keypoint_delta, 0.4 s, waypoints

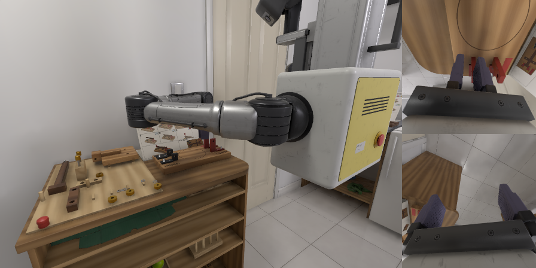R 510 98 1049, 0 100 0, 91 0 -41, 94. L 8 236 844, 1 100 0, -34 0 94, 20. Base. Camera 367, -1 26 97, 100 2 0

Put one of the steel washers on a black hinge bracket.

R500500499 L418525427522500510477500488 B500500500
